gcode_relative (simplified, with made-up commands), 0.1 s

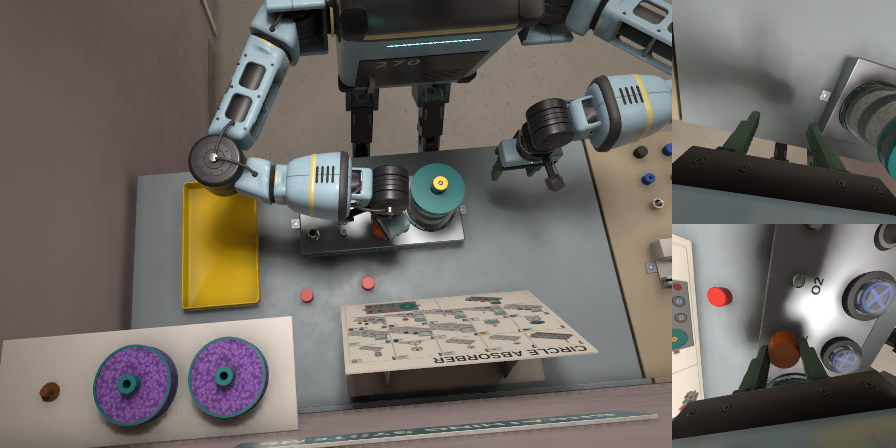R 407 -106 80, 1 -1 -100, -90 -43 0, 39. L 328 181 130, 0 0 -100, 4 -100 0, 65. Base. Camera 736 -205 1133, -31 0 -95, 7 100 -2

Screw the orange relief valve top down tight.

T1 G91 G1 X0.3 Y0.3 Z-0.2 A-0.4 B-0.2 C7.2 S54.0
